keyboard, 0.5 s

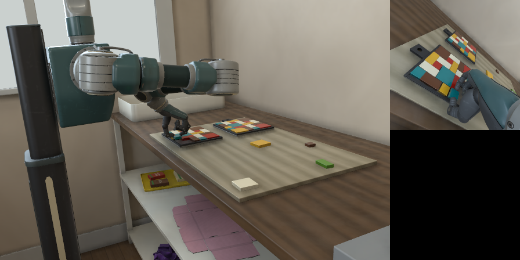R -90 365 1302, 0 100 0, 92 0 40, 11, tips 18 29 107, 18 64 108, 6 45 62, -10 43 56, -22 41 50. Base. Camera 400, -2 25 97, 100 7 0

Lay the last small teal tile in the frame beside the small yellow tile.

> d2 f6 w2 x11
